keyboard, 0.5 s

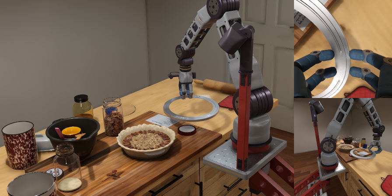R 163 787 1967, -1 100 1, -9 -1 100, 24, tips 18 -22 131, 18 18 131, -18 19 130, -18 -20 131. Base. Camera 890, -2 37 93, 100 5 0

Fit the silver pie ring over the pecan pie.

> a68 r10 s92 e6 x14 middle 0 1 1 ring 0 2 0
